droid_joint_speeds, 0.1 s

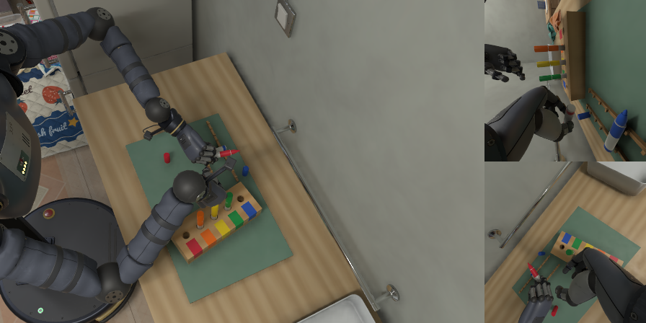R joints 42 11 -29 100 38 -103 109, 564 -20 225, -1 80 -60, 52 -51 -69, 16, tips 15 25 124, 15 69 125, 6 44 72, -10 40 65, -22 39 59. L joints 56 47 -86 106 6 -26 1, 582 109 108, 79 7 -61, -12 99 -4, 4, tips 15 -32 124, 16 -60 125, 7 -44 69, -10 -40 61, -21 -40 55. Torso joints 694. Base. Camera 491 -528 1302, 13 45 -88, 99 -12 9

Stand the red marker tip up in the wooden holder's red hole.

[0.46, -0.12, -0.16, -0.84, 0.77, 0.12, 0.35, 0.83, 0.000, 0.000, 0.000, 0.000, 0.000, 0.000, 0.000, 0.000, 0.000, 0.000, 0.000, 0.000, 0.000, 0.000, 0.000, 0.21, 0.40, -0.13, 0.19, -0.21, 1.06, -0.35, 1.00, 0.000, 0.000, 0.000, 0.000, 0.000, 0.000, 0.000, -0.001, -0.012, 0.000, 0.000, 0.000, 0.000, 0.000, 0.000, 0.006, 0.000, 0.000, 0.00]
